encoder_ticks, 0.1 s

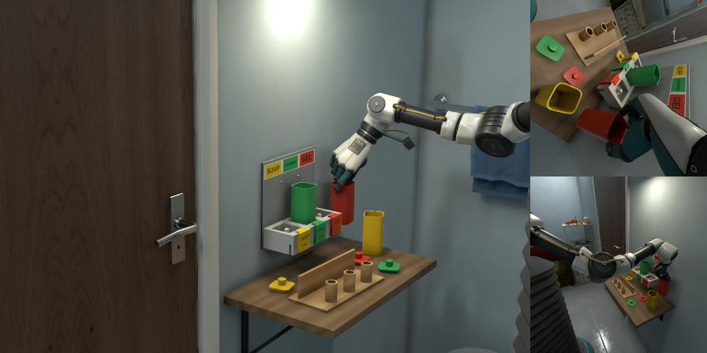R joints 29 49 63 64 -72 -92, 501 -606 178, 30 -42 -86, 52 83 -22, 31, tips 15 14 124, 15 78 125, 6 44 68, -10 40 61, -21 39 55. Torso joints 452. Base. Camera 523 1442 753, 9 -96 -26, -100 -9 1
2375,2610,2769,2774,1232,997,31,15,14,124,15,78,125,6,44,68,-10,40,61,-21,39,55,452,0,0,2048

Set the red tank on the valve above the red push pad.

2384,2609,2868,2743,1184,1102,16,15,30,122,17,63,122,6,44,65,-10,41,58,-21,39,53,452,0,0,2048
